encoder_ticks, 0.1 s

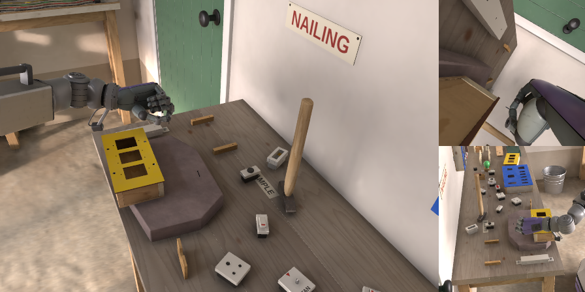R joints -38 74 173 -86 -62 17, 731 267 123, 44 -87 -20, 89 46 -4, 0, tips 17 43 103, 20 52 103, 7 32 70, -8 29 64, -17 31 57. Torso joints 679. Base. Camera 502 -407 601, 37 69 -62, 89 -45 3
1615,2895,173,1068,1344,2242,0,17,43,103,20,52,103,7,32,70,-8,29,64,-17,31,57,679,0,0,2048

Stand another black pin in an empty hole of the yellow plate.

1615,2895,173,1068,1345,2242,0,19,54,95,23,41,94,7,32,70,-9,30,63,-16,31,59,679,0,0,2048
